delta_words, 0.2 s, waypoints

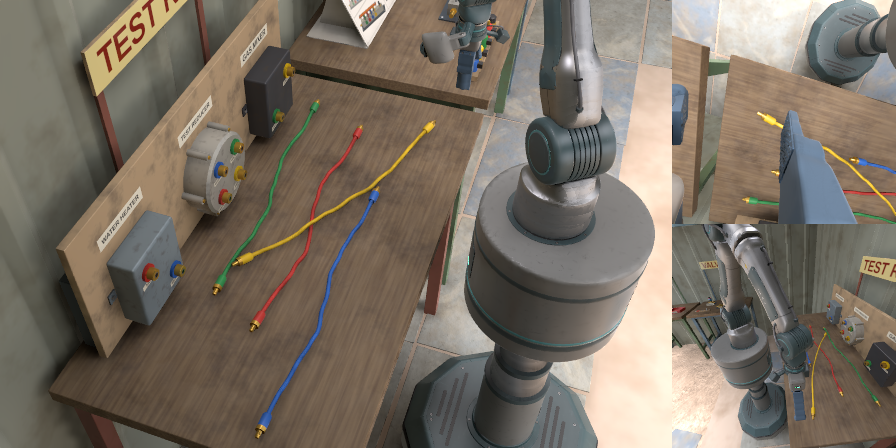R 298 1079 1474, 0 100 0, -34 0 -94, 90. Base. Camera 1259, 0 73 69, 100 0 0

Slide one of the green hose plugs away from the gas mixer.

R up 1 tipaway 0 B510493499
